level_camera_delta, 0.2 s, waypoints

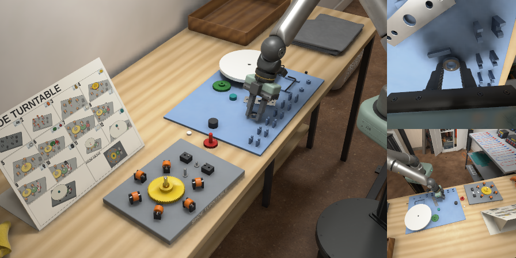R 185 976 1344, -23 94 -24, 72 0 -69, 30. Base. Camera 1003, -1 61 79, 100 1 0

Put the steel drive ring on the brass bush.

R490480490500500500470 B500500500
